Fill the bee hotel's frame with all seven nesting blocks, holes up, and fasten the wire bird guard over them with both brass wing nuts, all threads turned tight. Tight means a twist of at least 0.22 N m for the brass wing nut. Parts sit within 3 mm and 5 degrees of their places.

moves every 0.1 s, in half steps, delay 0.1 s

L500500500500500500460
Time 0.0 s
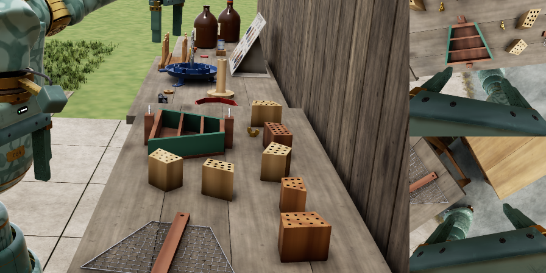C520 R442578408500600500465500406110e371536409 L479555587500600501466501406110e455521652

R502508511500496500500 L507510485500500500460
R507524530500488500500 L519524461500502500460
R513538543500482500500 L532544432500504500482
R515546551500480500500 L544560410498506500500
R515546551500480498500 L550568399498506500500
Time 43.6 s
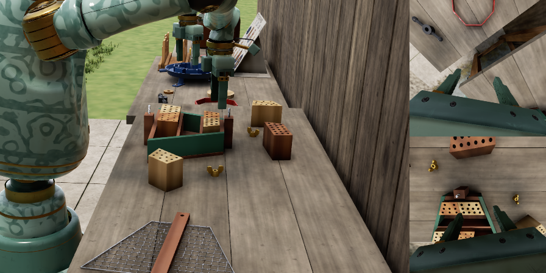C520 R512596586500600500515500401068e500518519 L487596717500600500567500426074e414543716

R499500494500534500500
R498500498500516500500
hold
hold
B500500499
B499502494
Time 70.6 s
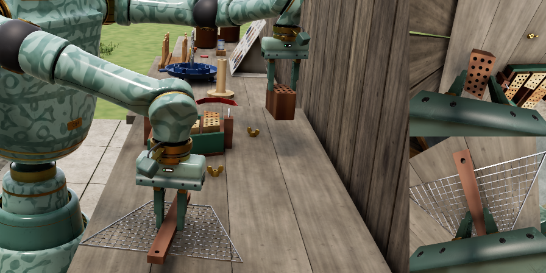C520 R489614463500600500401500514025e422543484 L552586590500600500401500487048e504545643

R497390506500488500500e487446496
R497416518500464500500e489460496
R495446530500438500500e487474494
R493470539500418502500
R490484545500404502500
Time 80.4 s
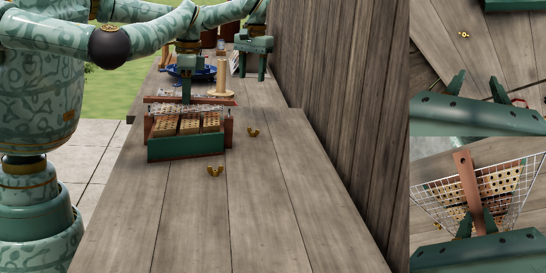C520 R491599600500600499501501600025e451553541 L538594650500600500421500561056e483557694

R498520500
R498522500
R500524500
R500520500
R498512500
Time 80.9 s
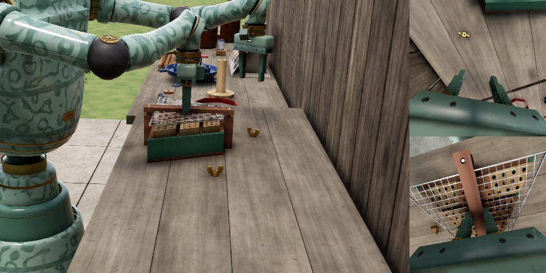C520 R491605600500600499501501600025e450559541 L538594650500600500421500561056e483557694

hold
hold
R500500500500502500511
hold
R500500500500500500500
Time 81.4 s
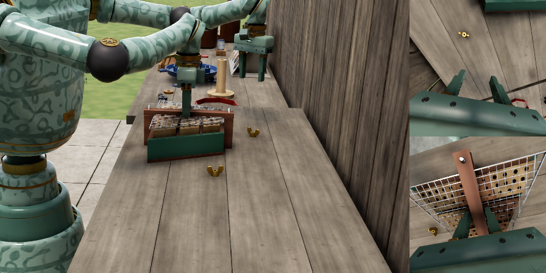C520 R491607600500600500502500600036e450560541 L538594650500600500421500561056e483557694

hold
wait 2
R498468500 L499496469500502500500
R501436494500504500500 L499494437500506500500
R512426466500524500500 L498492406500510500500
R524438431500548500519 L498496394500510500500e511498411
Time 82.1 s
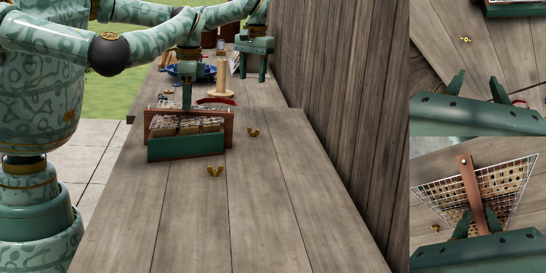C520 R491600599500600500503500600036e450555540 L538593644500600500422500563056e484557689

R536466399500572500500 L498518408500508500500
R544492378500586500500 L499540437500506498500
R547504372500592500500 L499544471
R547506372500592500500 L499534492
R540504385500584500500 L500516500
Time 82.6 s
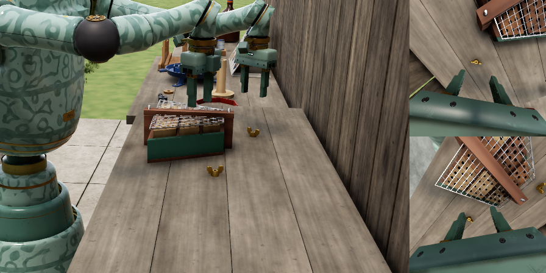C520 R501593573500600500563500577055e447546526 L537599624500600501426499568056e485560672

R535504403500570500500
R524502431498548498500
R513502460498530498500
R505500483498514500500
hold
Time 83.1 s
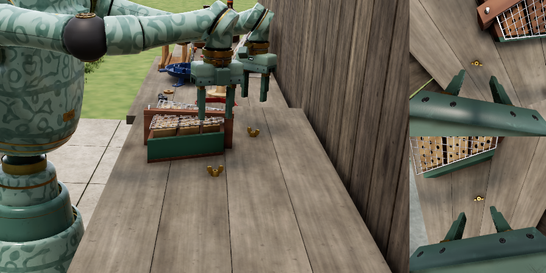C520 R509594550500600500595500531055e444544520 L538601624500600500426500568056e485561672

R500498500
hold
L498504500
L500528500500498500500
L502554500500496500500
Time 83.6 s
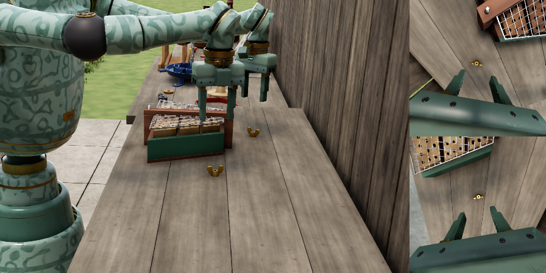C520 R510594549500600500596500530055e444544520 L538602624500600500426500568056e485561672

L506572501500492500500
L506574501498492500500
L502568500
L500556500500498498500
L500542500
